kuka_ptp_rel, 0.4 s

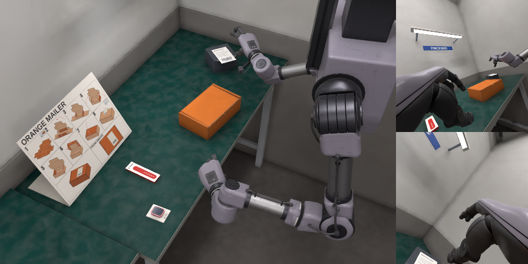R joints -23 35 88 -77 -59 122, 396 -588 992, 50 -69 -53, 31 -43 85, 77, tips 15 2 125, 25 93 128, 5 97 126, -11 40 66, -27 38 59. L joints -17 10 115 85 -64 -55, 352 77 929, 9 -72 -69, -55 54 -63, 32, tips 15 -14 125, 23 -79 126, 5 -44 75, -11 -40 66, -27 -37 59. Torso joints 551. Base. Camera 196 1068 2112, 15 -69 -71, -98 -22 0

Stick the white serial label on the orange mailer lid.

R: PTP_REL {A1 5.50, A2 -5.76, A3 -15.38, A4 -12.58, A5 2.84, A6 12.35}
R: GRIP(51.5)
R: SET_thumb({thumb_x 0.6, thumb_y 12.9, thumb_z -0.2})
R: SET_index({index_x -0.8, index_y -7.1, index_z -0.3})
R: SET_middle({middle_x 0.0, middle_y -14.2, middle_z 0.0})
L: GRIP(32.0)
